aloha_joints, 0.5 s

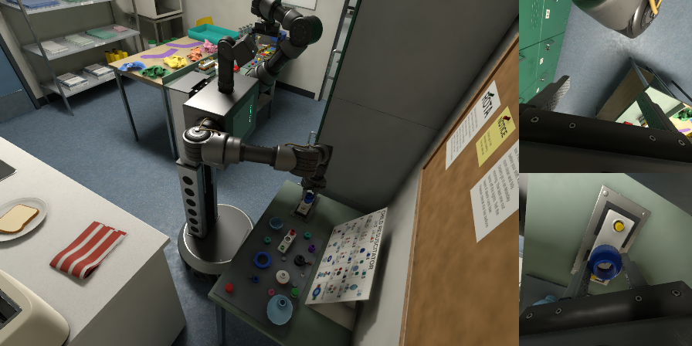R joints 91 -10 -116 76 -64 7 -123, 498 42 826, 0 0 -100, 87 50 0, 48. L joints 140 -10 15 127 82 81 -163, 75 380 1361, -6 14 -99, -99 -12 4, 110. Torso joints 731. Base. Camera 484 -893 1807, -19 69 -69, 93 35 9
[2.436, -0.183, 0.269, 2.215, 1.432, 1.411, -2.838, 1.00, 1.581, -0.178, -2.026, 1.323, -1.125, 0.119, -2.141, 0.44, 0.731, 0.000, 0.000, 0.000]

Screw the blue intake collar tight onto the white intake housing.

[2.436, -0.182, 0.269, 2.215, 1.432, 1.411, -2.838, 1.00, 1.550, -0.185, -2.046, 1.299, -1.107, 0.104, -2.153, 0.35, 0.731, 0.000, 0.000, 0.000]
